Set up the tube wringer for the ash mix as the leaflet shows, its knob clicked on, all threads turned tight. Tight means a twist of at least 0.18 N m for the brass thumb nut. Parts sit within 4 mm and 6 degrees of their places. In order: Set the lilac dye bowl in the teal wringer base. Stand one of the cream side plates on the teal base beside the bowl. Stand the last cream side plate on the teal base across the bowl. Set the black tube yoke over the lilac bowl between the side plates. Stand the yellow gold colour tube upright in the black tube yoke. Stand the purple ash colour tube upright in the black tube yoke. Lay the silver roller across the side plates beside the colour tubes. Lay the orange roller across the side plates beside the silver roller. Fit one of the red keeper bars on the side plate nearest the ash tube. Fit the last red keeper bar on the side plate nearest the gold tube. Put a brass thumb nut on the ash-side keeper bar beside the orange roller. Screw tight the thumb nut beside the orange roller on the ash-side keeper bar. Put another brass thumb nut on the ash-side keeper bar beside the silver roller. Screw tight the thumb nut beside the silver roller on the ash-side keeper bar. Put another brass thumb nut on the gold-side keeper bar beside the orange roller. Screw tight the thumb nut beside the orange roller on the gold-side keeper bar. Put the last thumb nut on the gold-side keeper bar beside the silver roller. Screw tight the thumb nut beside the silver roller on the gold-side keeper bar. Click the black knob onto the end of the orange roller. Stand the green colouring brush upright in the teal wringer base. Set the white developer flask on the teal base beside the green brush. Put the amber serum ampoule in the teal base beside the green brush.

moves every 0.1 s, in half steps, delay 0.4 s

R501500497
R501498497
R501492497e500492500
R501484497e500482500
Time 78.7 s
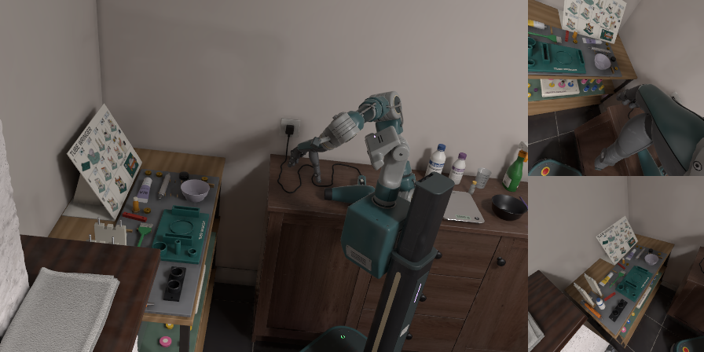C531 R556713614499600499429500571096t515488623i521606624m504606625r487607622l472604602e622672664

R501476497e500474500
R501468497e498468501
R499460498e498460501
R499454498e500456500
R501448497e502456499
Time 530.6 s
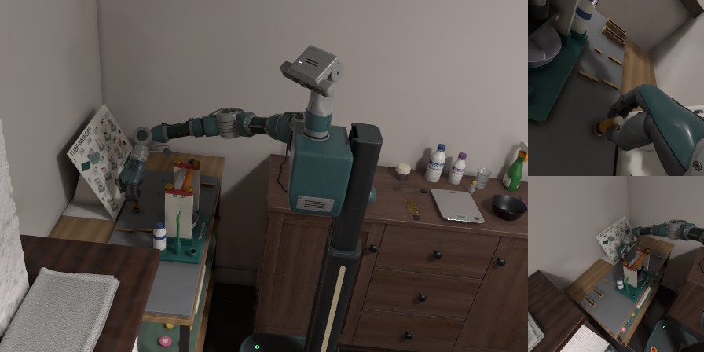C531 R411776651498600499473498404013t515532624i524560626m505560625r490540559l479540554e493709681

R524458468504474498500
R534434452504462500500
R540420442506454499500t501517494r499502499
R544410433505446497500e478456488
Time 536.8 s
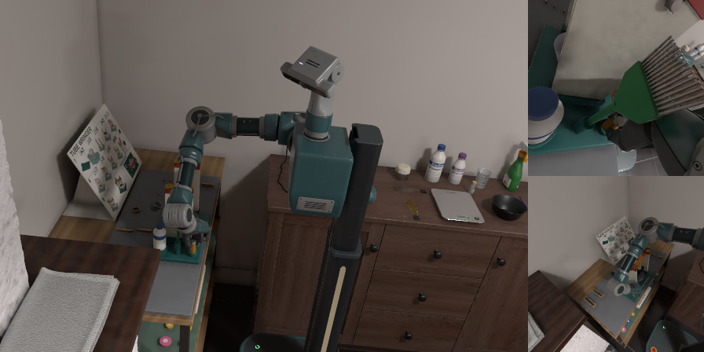C531 R470780591499600501551500586013t515532624i524560626m506560625r490543555l478542551e471691634

Rt500501500i500499500m500499500
Rt500499500i500501500m500501500
Rt500499500i500502500m500502500
Rt500499500i500503500m500503500
Rt500498500i500503500m500503500
Rt500493500i500507500m500507500r500498504l500499503
Rt500494500
Rt500498500r500498507l501498506
Rm501501500r500500504l501499503
Rr500500504l500500503
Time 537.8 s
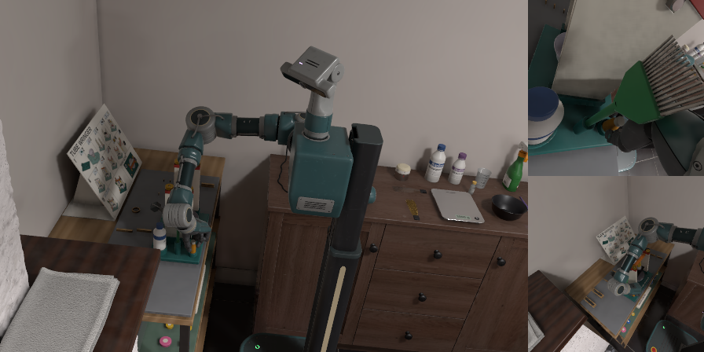C531 R470780591499600501551499586020t514528625i524564626m506564626r490543556l478542551e471691634

Rl500500502
R502490499r500500502
R502474499r500500502l501500501
R502454499l501500501
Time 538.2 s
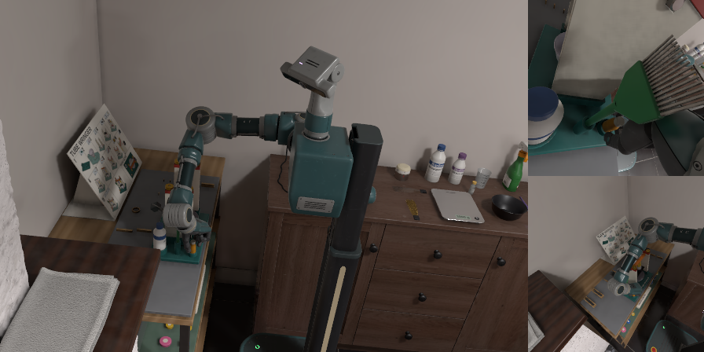C531 R470780591499600501551499586029t515525625i524569626m506569626r490541563l478540557e471691634

R504436498r500499501
R510424497
R518420495l500499501e502450513
R536428495e503454510
R556442496e504460507
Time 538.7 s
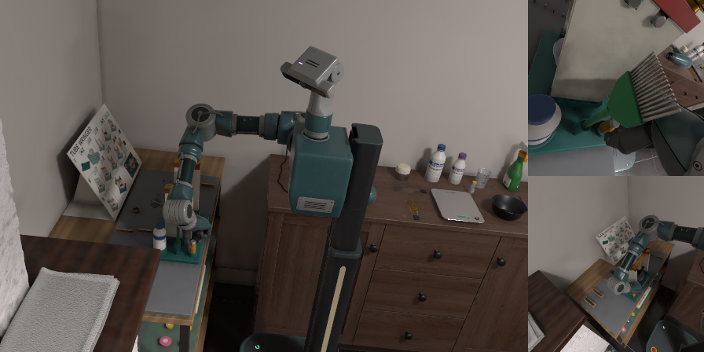C531 R470775591499600501551500586029t515525625i524569626m507569626r490541565l479540558e471688636

R565454496
R561462496
R550468497
R538476496
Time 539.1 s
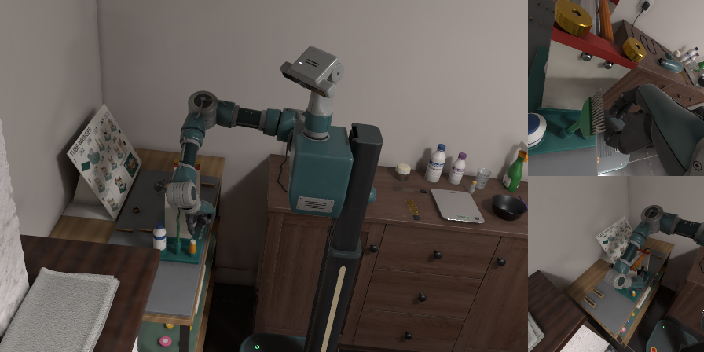C531 R474759591499600501551500586029t515525625i524569626m507569626r490540566l478539560e471678639

R525484496
hold
R504498498
R502500499
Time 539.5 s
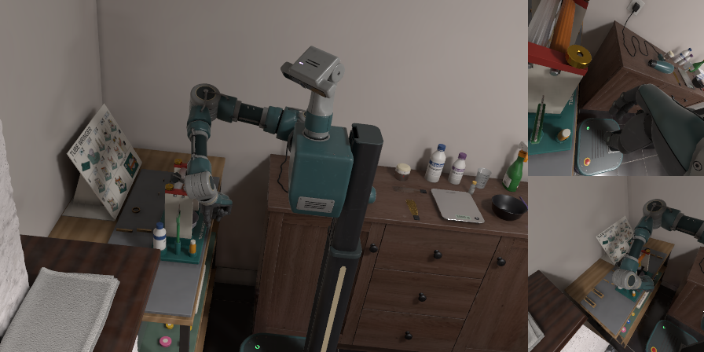C531 R485751591499600501551500586029t515525625i524569626m507569626r490540566l478539560e472673640

hold
hold
hold
hold
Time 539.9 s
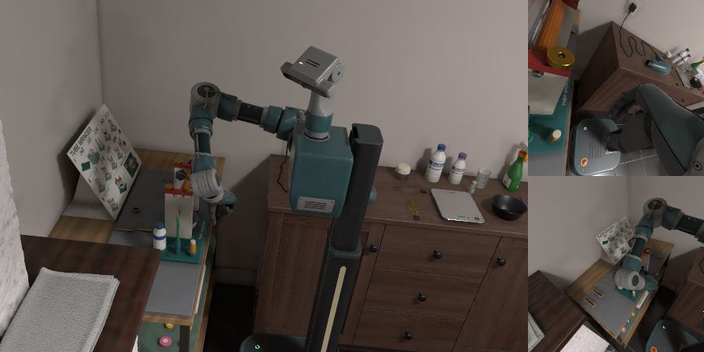C531 R489748590499600501551500586029t515525625i524569626m507569626r490540566l478539560e472672639

hold
hold
hold
hold
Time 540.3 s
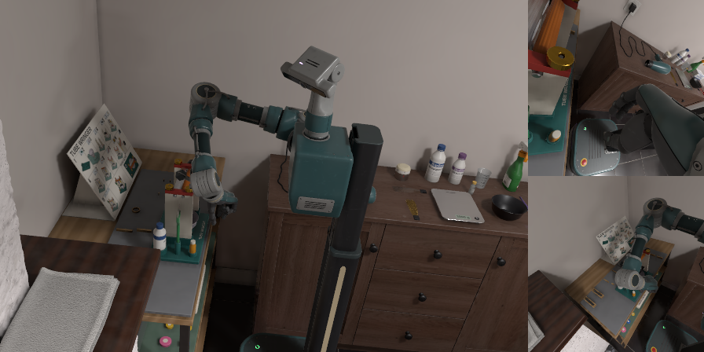C531 R489748590499600501551499586029t515525625i524569626m507569626r490540566l478539560e472672640

hold
hold
hold
hold
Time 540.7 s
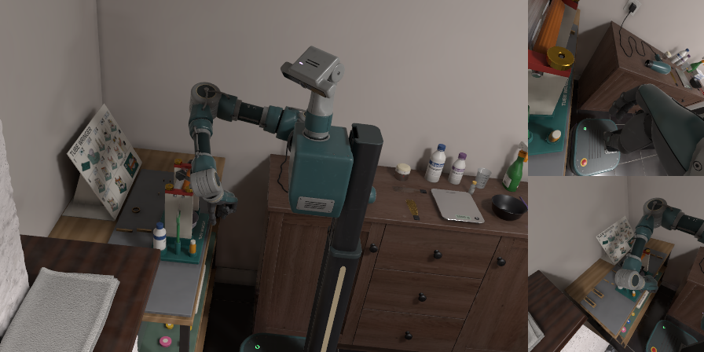C531 R489748590499600501551499586029t515525625i524569626m507569626r490540566l478539560e472672640

done
